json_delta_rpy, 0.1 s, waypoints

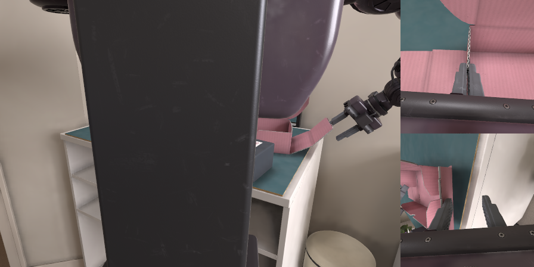R 562 -361 72, 30 65 -70, 0 -73 -68, 47. L 597 5 60, 76 -13 -63, -17 -98 -1, 2. Base. Camera -334 -56 343, 94 15 -32, 16 -99 1

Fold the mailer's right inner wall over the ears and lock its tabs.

{"right": {"position": {"x": -3.2, "y": 19.7, "z": 20.0}, "rotation": {"roll": 0.4, "pitch": 0.6, "yaw": -0.5}, "grip": 0.47}, "left": {"position": {"x": 0.2, "y": 0.5, "z": -4.5}, "rotation": {"roll": 0.1, "pitch": 0.7, "yaw": -0.1}, "grip": 0.00}, "base": {"forward": 0.1, "left": 0.1, "turn_left": 0.0}}
